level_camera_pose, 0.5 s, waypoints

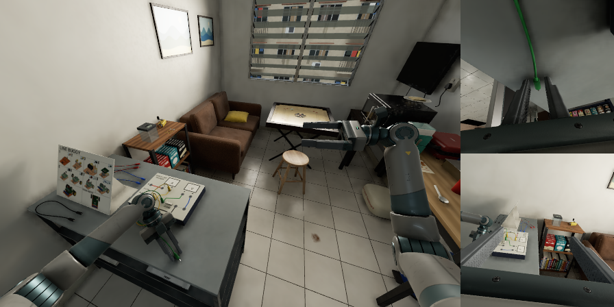R 279 295 536, -92 16 36, 37 -2 93, 128. L -232 751 315, 44 81 -38, 66 0 75, 28. Base. Camera 768, 0 59 81, 100 0 0
R570574384408516536537498593128 L442688329544581462566500575028 B500500500

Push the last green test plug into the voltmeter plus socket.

L442684329544581462566500575000
